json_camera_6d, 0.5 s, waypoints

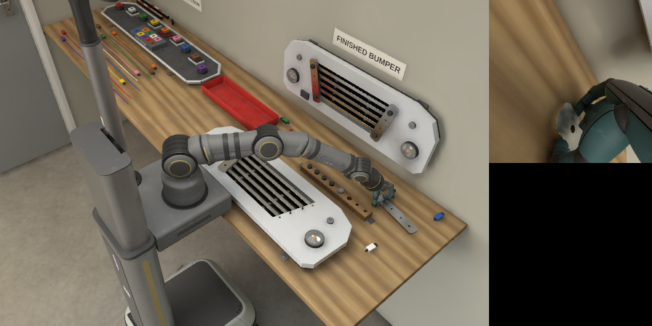R 476 138 1516, 15 86 49, 87 -35 34, 21, tips 13 16 90, 14 61 91, 5 37 61. Base. Camera 1162, 0 -71 -70
{"arm": {"position": [0.476, 0.138, 1.516], "rotation": [-0.463, -0.382, 0.800, 0.874, -0.348, 0.339], "gripper": 0.021, "thumb": [0.013, 0.016, 0.090], "index": [0.014, 0.061, 0.091], "middle": [0.005, 0.037, 0.061]}, "base": [0.000, 0.000, 0.000]}

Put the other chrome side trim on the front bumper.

{"arm": {"position": [0.462, 0.124, 1.525], "rotation": [-0.465, -0.381, 0.799, 0.873, -0.346, 0.343], "gripper": 0.005, "thumb": [0.014, 0.025, 0.088], "index": [0.015, 0.052, 0.088], "middle": [0.005, 0.037, 0.056]}, "base": [0.000, 0.000, 0.000]}
